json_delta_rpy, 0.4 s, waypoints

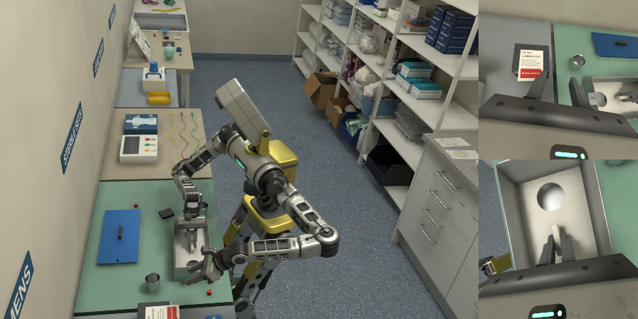R 349 77 55, 15 48 -86, 95 -31 0, 12. L 462 342 188, 66 -39 -64, -50 -86 0, 44. Base. Camera 858 1314 1348, -41 -73 -54, -89 44 8

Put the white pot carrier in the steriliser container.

{"right": {"position": {"x": 0.6, "y": 0.3, "z": -0.8}, "rotation": {"roll": 0.0, "pitch": -0.5, "yaw": -0.3}, "grip": 0.00}, "left": {"position": {"x": 13.5, "y": -17.9, "z": 0.0}, "rotation": {"roll": 1.1, "pitch": 2.0, "yaw": -5.5}, "grip": 0.45}, "base": {"forward": -0.1, "left": 0.0, "turn_left": 0.0}}
